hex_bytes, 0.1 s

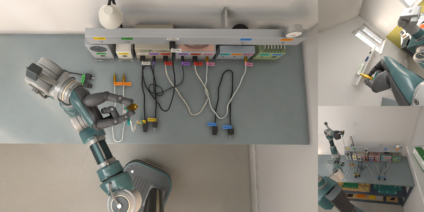R -67 553 69, 99 -6 12, 12 0 -99, 2, tips 20 34 124, 16 58 125, 6 45 62, -10 43 56, -22 42 51. Base. Camera 2125, 0 99 13, 100 0 0

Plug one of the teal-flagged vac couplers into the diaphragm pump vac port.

7FF7FF805800800800FFF80080080080080080080080080080080080080080080068C799808
